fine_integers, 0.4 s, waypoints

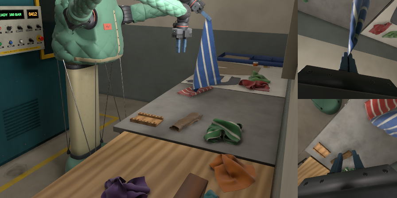R 696 -64 1143, 0 0 -100, 41 91 0, 30. L 765 179 1310, 74 19 -64, -24 97 1, 2. Base. Camera 1350 -1549 1393, -47 82 -32, 86 51 2
69638,-6405,114275,6543,30709,-60,2982,76537,17911,130965,-2694,22542,1432,187,0,0,0

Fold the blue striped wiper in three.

69619,-6403,114278,6543,30706,-55,2982,77858,17761,130598,-3244,19956,2114,0,-4,-11,0
